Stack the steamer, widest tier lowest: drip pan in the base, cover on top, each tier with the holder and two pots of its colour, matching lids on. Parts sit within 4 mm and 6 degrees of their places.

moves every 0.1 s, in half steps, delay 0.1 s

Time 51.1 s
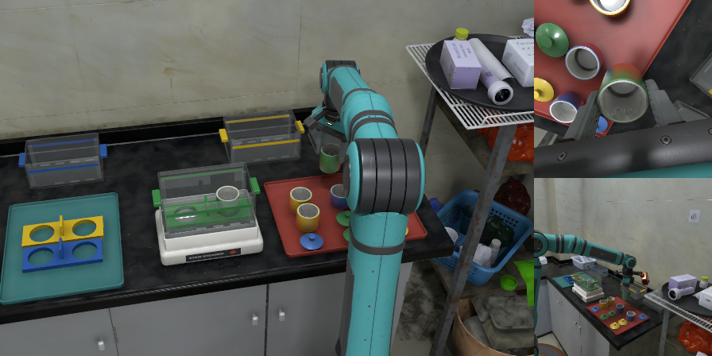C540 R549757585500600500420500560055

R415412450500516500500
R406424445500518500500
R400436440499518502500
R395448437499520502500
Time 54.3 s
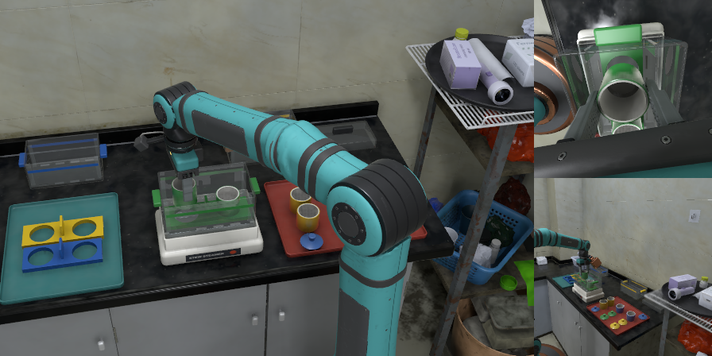C540 R462749535500600500464500593055

R501544498
R501532498
R501522498
R502516497
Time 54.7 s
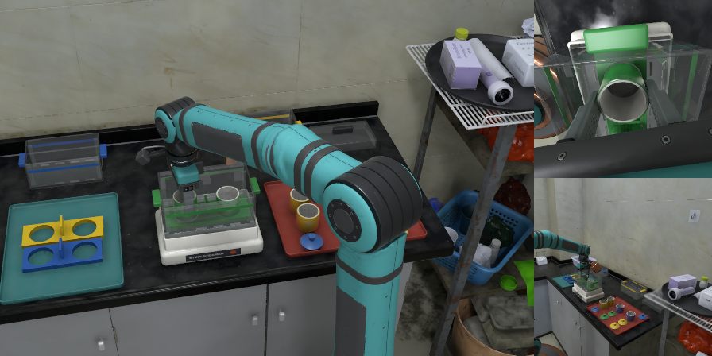C540 R462758535500600500464500593055

hold
R501500498
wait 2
R501500498500500500510
R501500498500500500509
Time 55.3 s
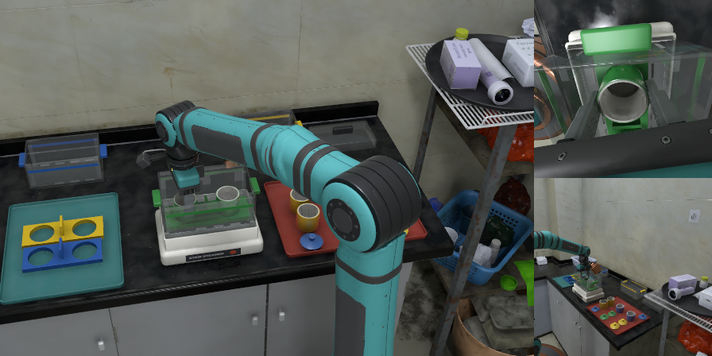C540 R462759535500600500464500593055

hold
R501496498
hold
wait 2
R501480498
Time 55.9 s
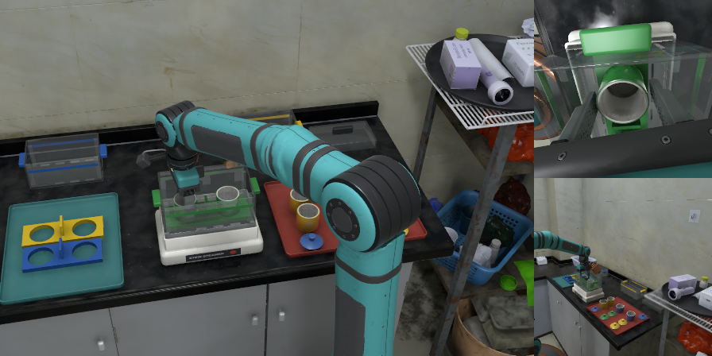C540 R462760535500600500464500593064

R502460497
R508428499
R518406499500500500472
R538394499
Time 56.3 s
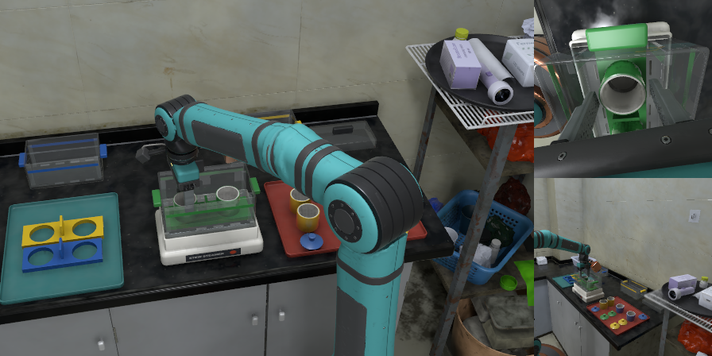C540 R462754535500600500464500593064

R563398500500502500500
R590420501
R612448503500504500500
R624480502500504500500
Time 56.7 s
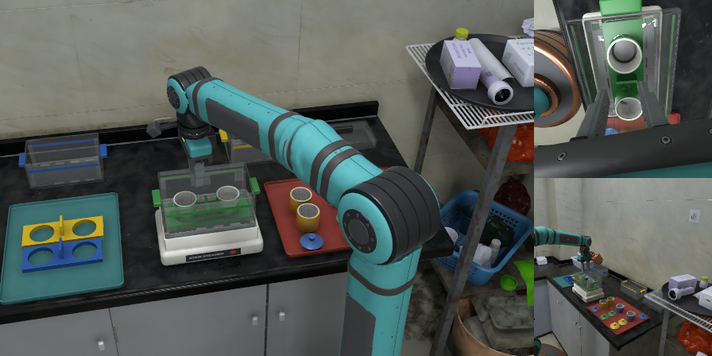C540 R472737535500600500464500593036

R630504502500504500500
R630522502501504498500
R627534502501504498500
R624544502501504498500
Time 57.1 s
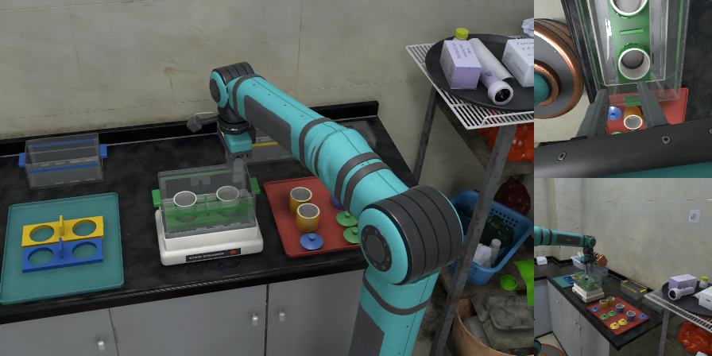C540 R493736536499600500467500594036

R623550504
R622554503501504498500
R622556503
R620558501501504498500
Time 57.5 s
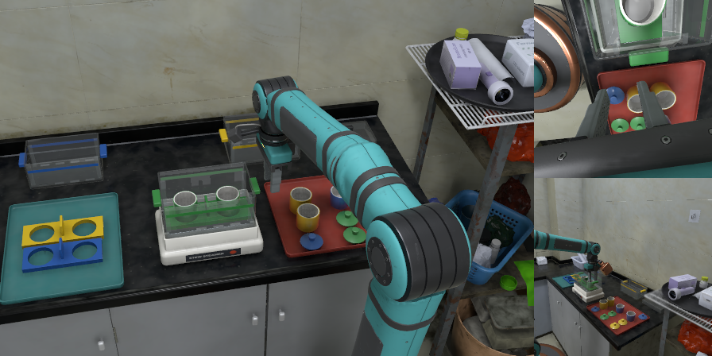C540 R514744537499600500469500595036

R620558504501504498500
R619558503500504497500
R620558504500504497500
R620558501
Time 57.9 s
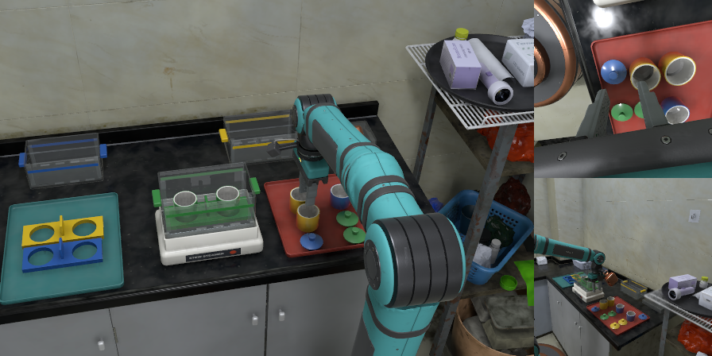C540 R535754538499600500471500596036

R619558503501504498500
R610560501
R594562502
R567556501500502497500
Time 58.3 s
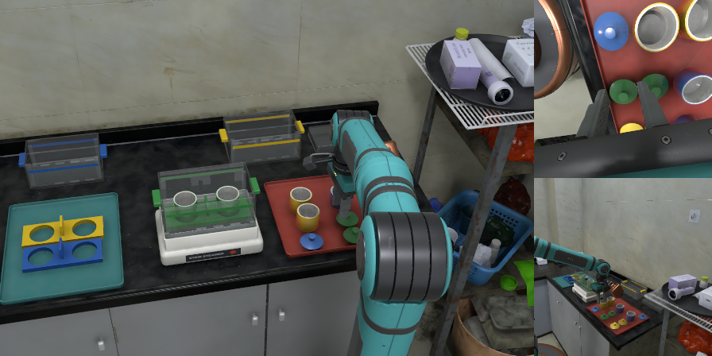C540 R555764539499600500473500596036

R540546500
R518530499
R506514499501500498500
hold
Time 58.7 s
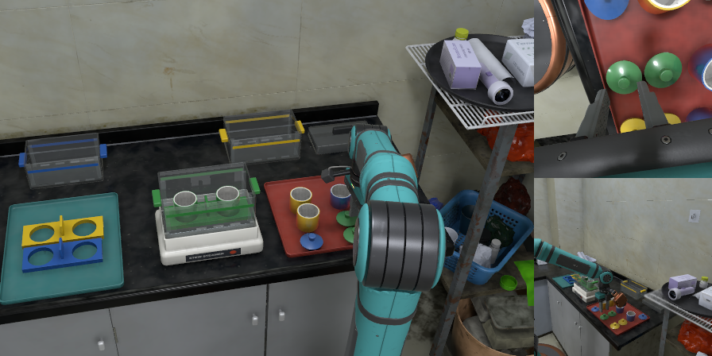C540 R564773539499600499474500597036

hold
hold
R498508499
R497518500
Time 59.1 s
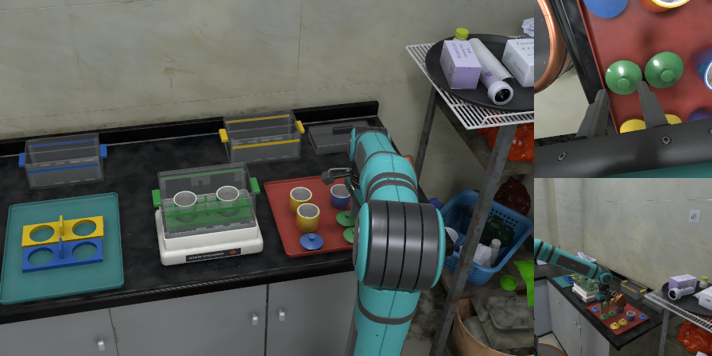C540 R564774539500600500474500597036

R499530502
R500534500
R501532498
R500526497
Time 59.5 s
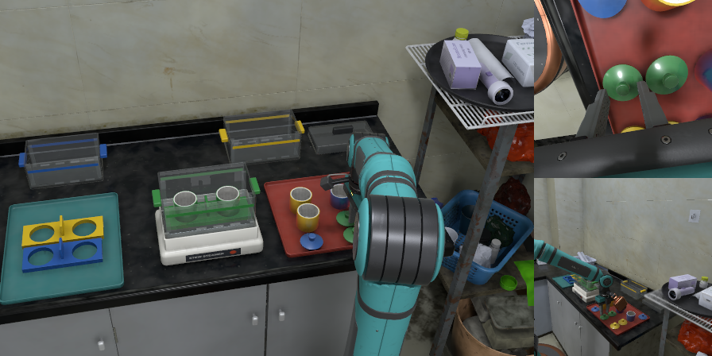C540 R564779539500600500474500597036

R498518499
R498512499
hold
hold
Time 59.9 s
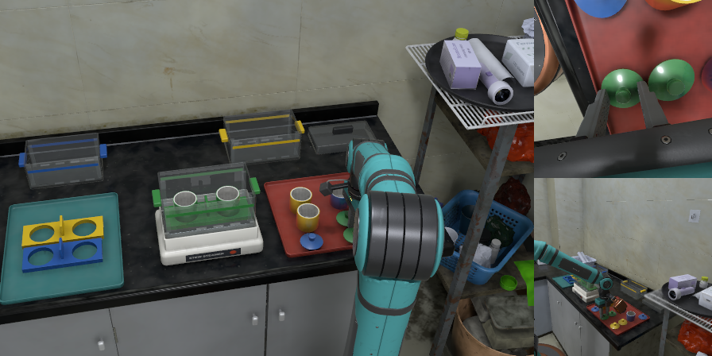C540 R564783539500600500474500597036

hold
R501498498500500500464
hold
hold
hold
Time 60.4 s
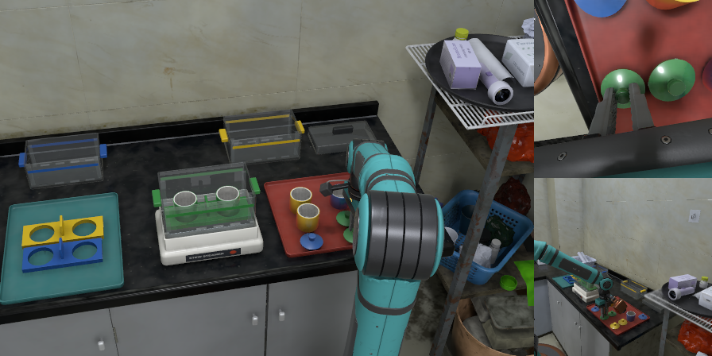C540 R564783539500600500474500597017

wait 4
R498480499
R491460498
R471432498
R446414499
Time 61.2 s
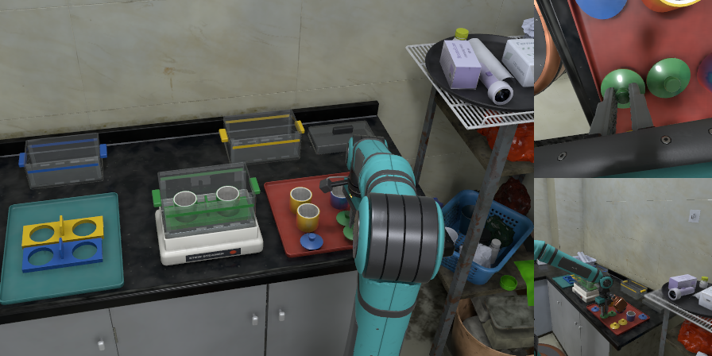C540 R563779539500600500474500597016

R422408500
R403408501
R392414500
R386416501
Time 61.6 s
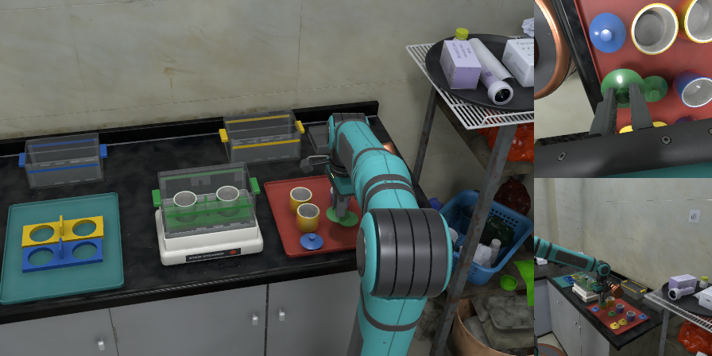C540 R550764540501600500474500597016

R384418499
R386418501
R386418501
R386418501
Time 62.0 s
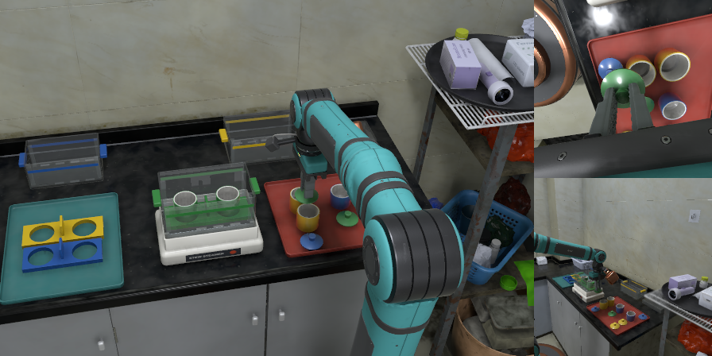C540 R530749540501600500474500597016

R383420501
R382422500
R379428500
R378440502
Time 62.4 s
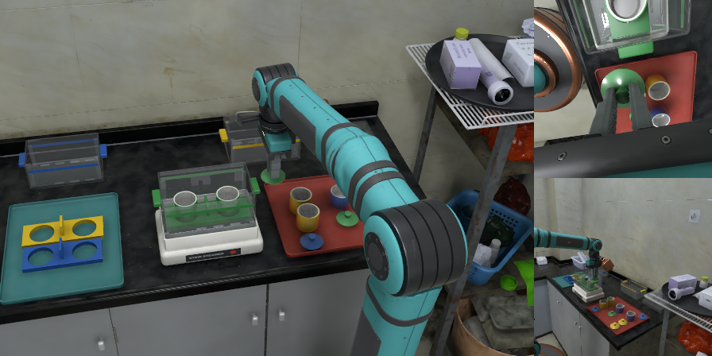C540 R510736540501600500474500597016

R380470501
R392502500
R423532499
R457542497
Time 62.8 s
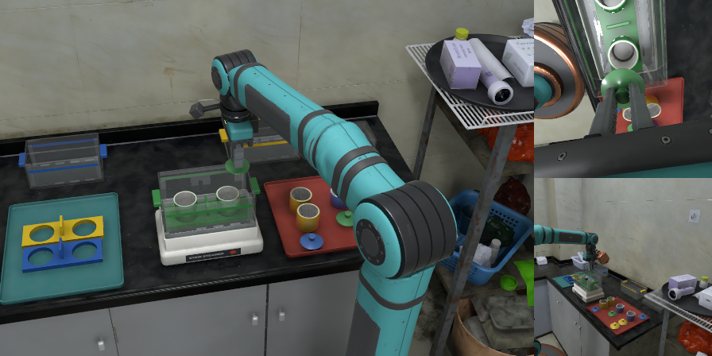C540 R490731540500600500474500597016

R484534498
hold
hold
hold
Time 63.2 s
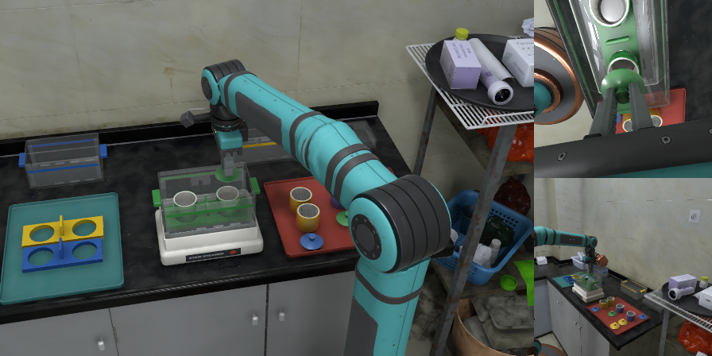C540 R486737540500600500474500597016

hold
R501516498
R501532498
R501550498
R501556498
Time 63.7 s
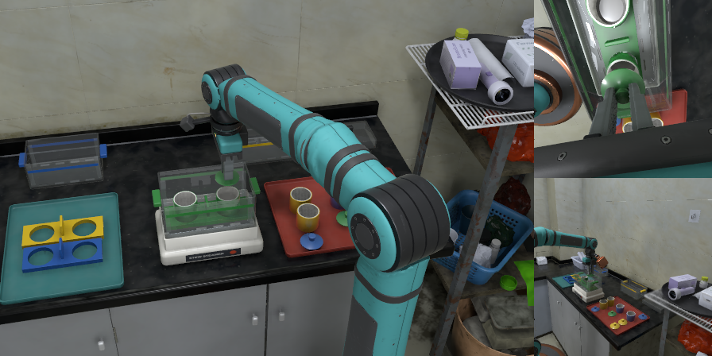C540 R486741541500600500474500597016

R502552497
R502540497
R502528497
R501518498
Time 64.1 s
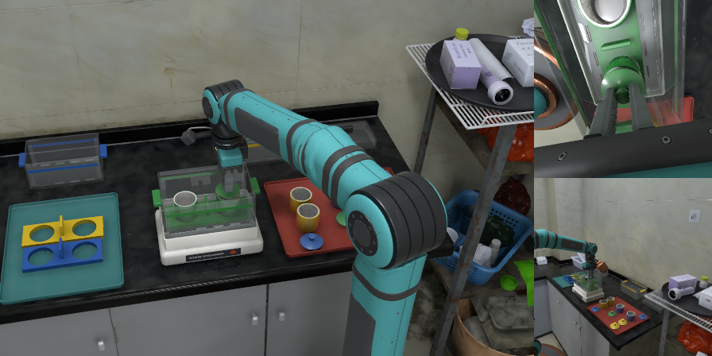C540 R486750540500600500474500597016

R501510498
R501504498
hold
hold
R501500498500500500511
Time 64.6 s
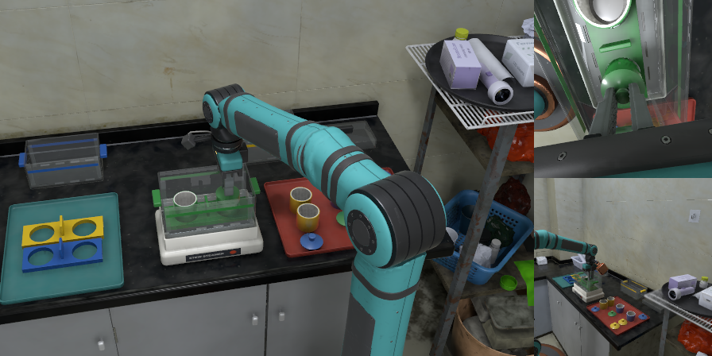C540 R486751540500600500474500597016

hold
hold
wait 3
R502482497
R504462498
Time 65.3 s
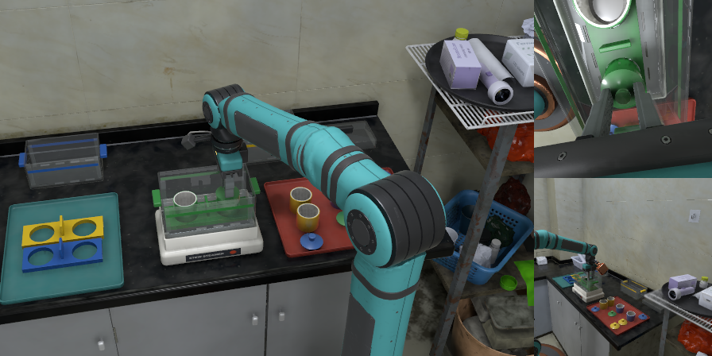C540 R486752541500600500474500597027

R517434501500496500500
R536418505500492500509
R570428511500484500500
R599456516502476501500
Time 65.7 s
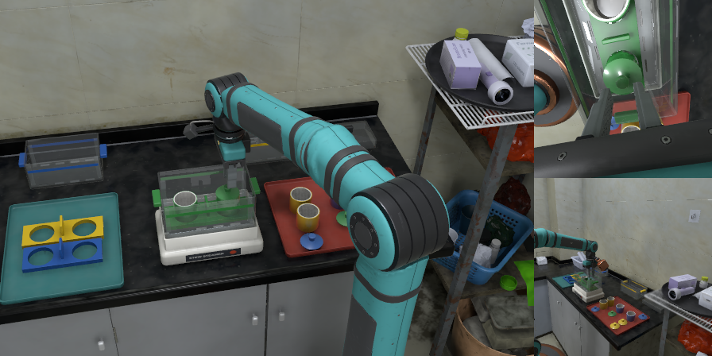C540 R489743541500600500472500596035

R619492519500472500500
R624518519500472500500
R624536519501472498500
R622546518501472498500
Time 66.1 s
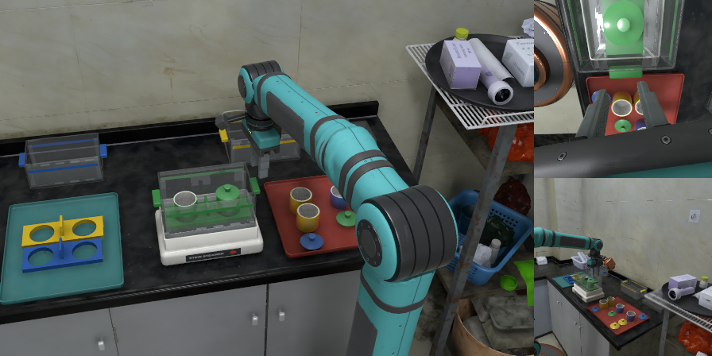C540 R507739544499600499458500591036

R619554519501472498500
R617558519501472498500
R617560519501472498500
R615560518501474498500
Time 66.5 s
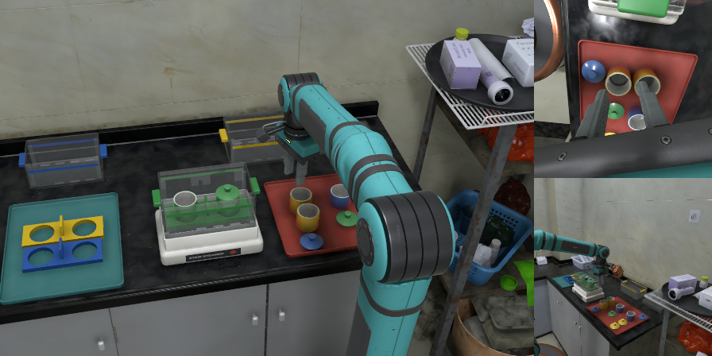C540 R528748548499600499443500582036

R617560519501474498500
R615562518501474498500
R606564516501474498500
R590564514501478498500
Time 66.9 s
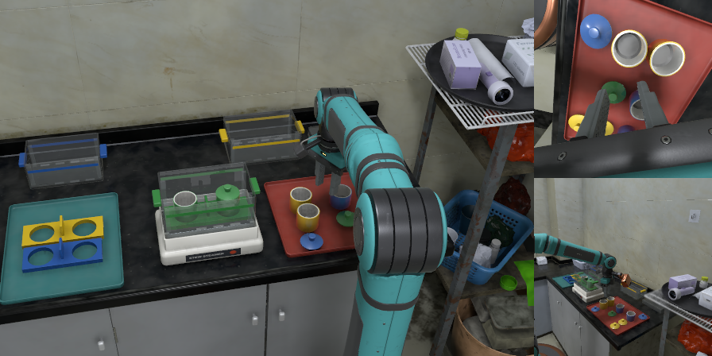C540 R547759552499600499431500572036

R564558509501486498500
R538546506501492498500
R517528501
R506512499
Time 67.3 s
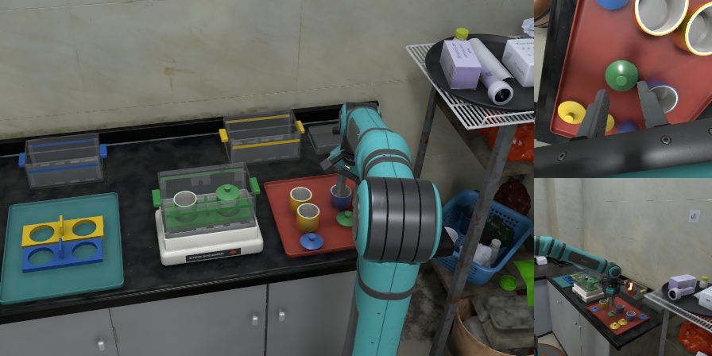C540 R560769554499600500424500565036

hold
hold
R498512499
R498526499
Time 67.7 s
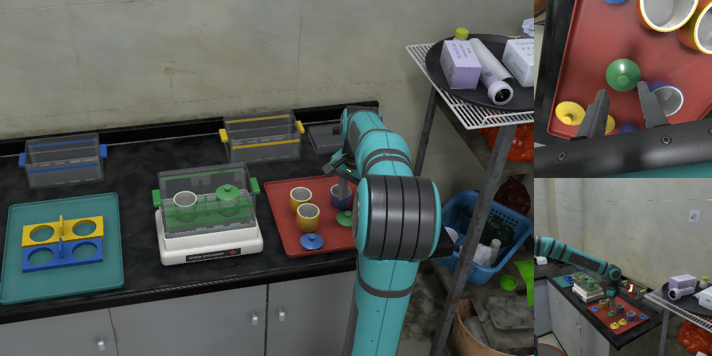C540 R561771554500600500423500564036

R498540499
R501544498
R501542498
R501536498
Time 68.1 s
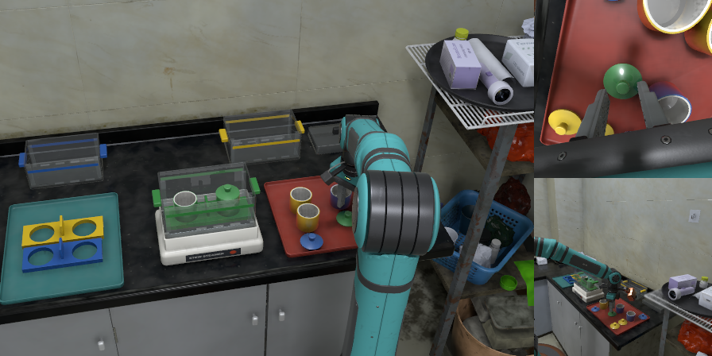C540 R561778554500600500423500564036

R500526497
R500516497
R500508497
hold
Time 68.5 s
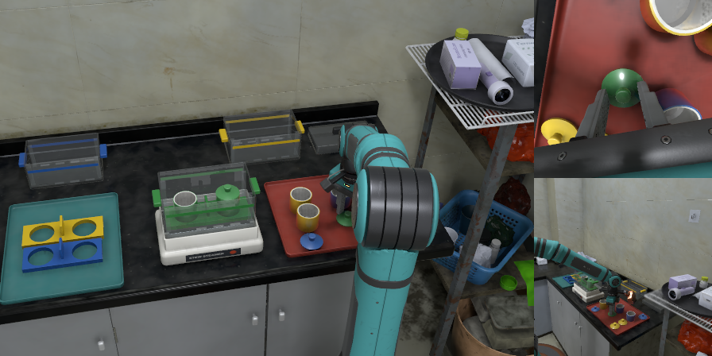C540 R561782554500600500423500564036

hold
R500496500500500500464
hold
hold
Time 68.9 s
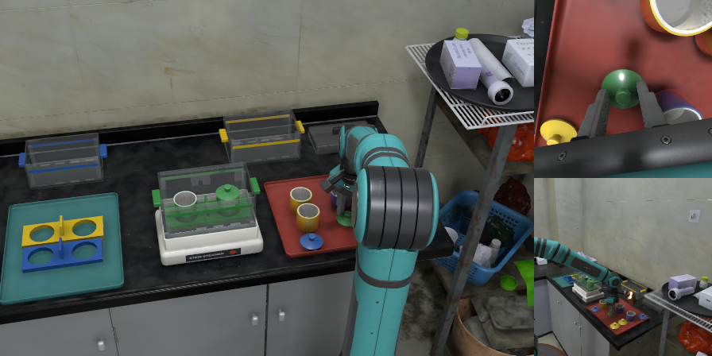C540 R561783554500600500423500564024

hold
R500498497
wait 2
R498480499
R498458499
R492422497
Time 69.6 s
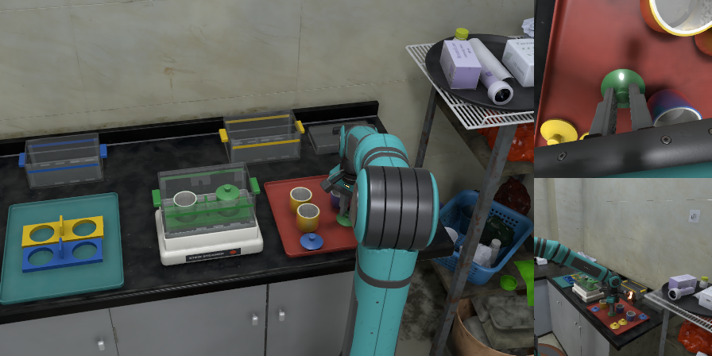C540 R561782554500600499423500564016

R482394494
R463378492
R447376487
R427386484
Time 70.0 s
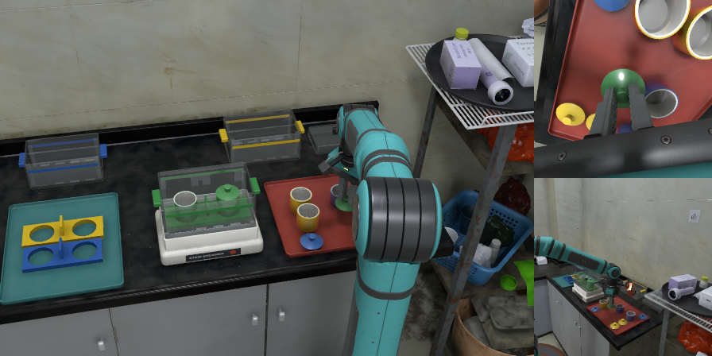C540 R558766553500600500423500564016

R411396482
R395412480
R384426477
R377440473
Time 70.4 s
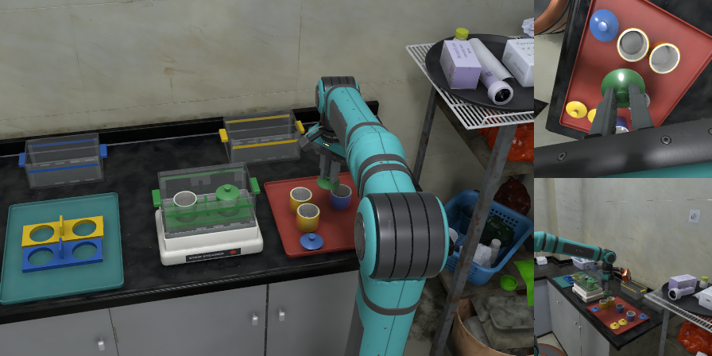C540 R543748551500600500423500564016

R371450474
R367462473
R365470472
R364476471
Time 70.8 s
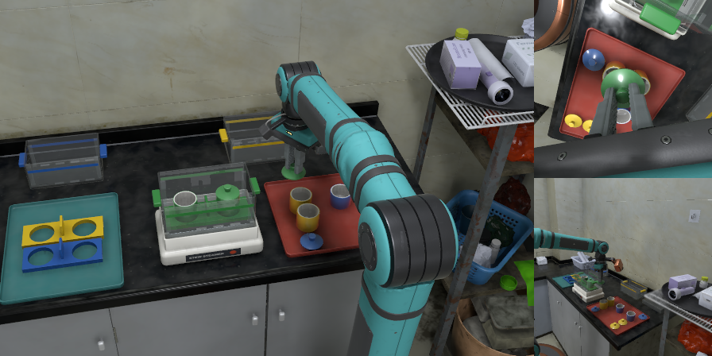C540 R522739546501600500423501564016

R362480472
R362480472
R361482471
R361482471
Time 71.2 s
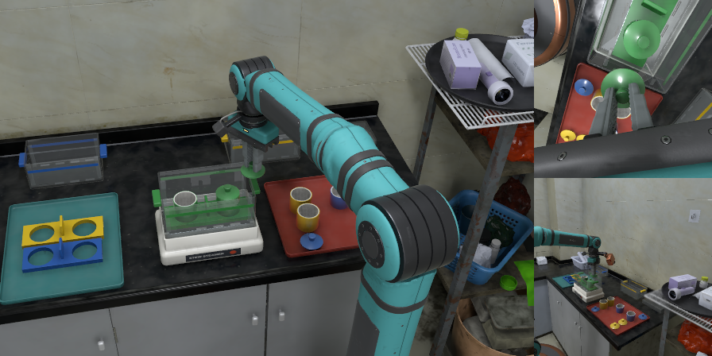C540 R498735542501600500423501564016

R362484472
R370492473
R381504474
R413520481
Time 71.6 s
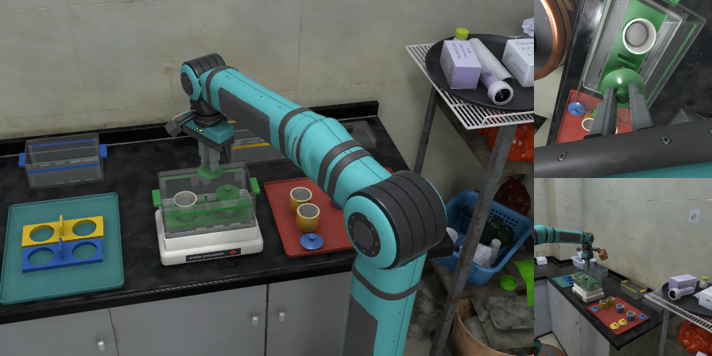C540 R474732537501600500423501564016

R449532488
R476526495
hold
hold
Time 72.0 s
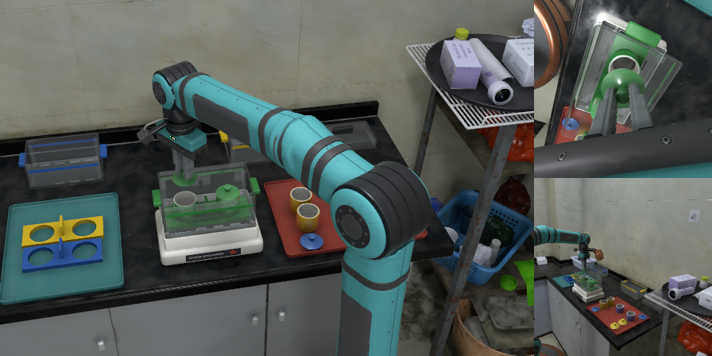C540 R462736535500600500423500564016

hold
R501516498
R501534498
R501552498
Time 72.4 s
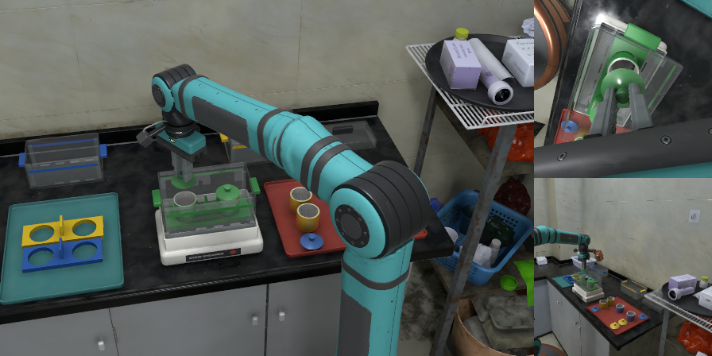C540 R462738535500600499423500564016

R501556498
R502552497
R501540498
R501528498
